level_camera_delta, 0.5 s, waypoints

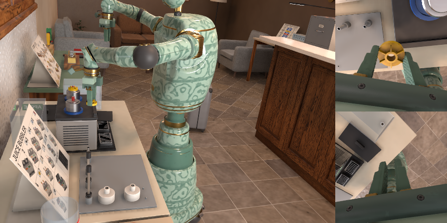R -334 331 1846, 0 100 0, 34 0 94, 14. L -285 497 1236, 0 100 0, 6 0 100, 43. Base. Camera 762, 4 38 92, 99 -10 0

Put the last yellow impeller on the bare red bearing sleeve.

R500500500500500500500 L412475558500464500490 B500500500
